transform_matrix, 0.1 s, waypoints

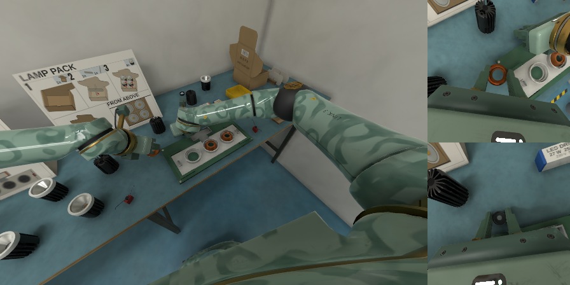R 628 -41 19, 59 11 -80, 18 -98 0, 29. L 519 86 95, 47 -26 -84, -49 -87 0, 36. Base. Camera 166 -25 497, 58 -20 -79, -33 -94 0
right matrix: 0.789 0.175 0.589 0.628 0.139 -0.985 0.107 -0.041 0.598 -0.003 -0.801 0.019; gripper: 0.029
left matrix: 0.734 -0.489 0.471 0.519 -0.412 -0.872 -0.264 0.086 0.540 -0.001 -0.842 0.095; gripper: 0.036
base: 0.000 0.000 0.000

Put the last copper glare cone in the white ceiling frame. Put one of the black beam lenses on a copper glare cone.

right matrix: 0.788 0.174 0.590 0.628 0.138 -0.985 0.106 -0.041 0.599 -0.003 -0.800 0.025; gripper: 0.023
left matrix: 0.734 -0.489 0.471 0.517 -0.412 -0.872 -0.264 0.079 0.540 -0.001 -0.842 0.093; gripper: 0.030
